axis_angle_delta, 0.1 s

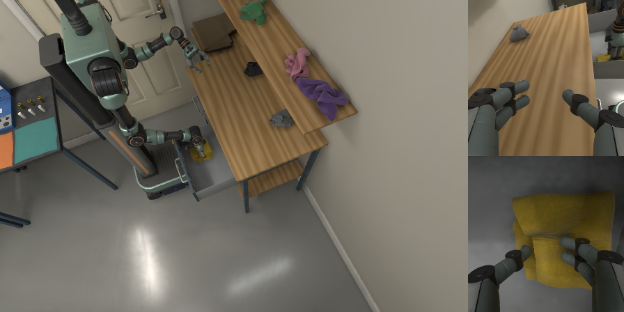R 321 -287 647, 0 1 -100, -7 100 1, 39, tips 0 -29 145, 12 27 146, -12 28 146. L 508 80 961, 35 -74 -57, -92 -17 -34, 44, tips 0 31 145, 12 -30 147, -12 -30 146. Base. Camera 320 -1109 2148, 11 43 -90, 93 -36 -6

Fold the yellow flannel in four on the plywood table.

right position: 0.0 0.0 -0.7; rotation: -0.91 0.19 -0.38 0.2; gripper: 4.0; thumb: 0.0 0.1 0.0; index: 0.0 0.2 0.1; middle: 0.0 0.0 0.0
left position: 0.0 0.0 0.0; rotation: -0.10 0.99 0.00 0.1; gripper: 4.4; thumb: 0.0 0.0 0.0; index: 0.0 0.0 0.0; middle: 0.0 0.0 0.0
base: 0.0 0.0 0.0
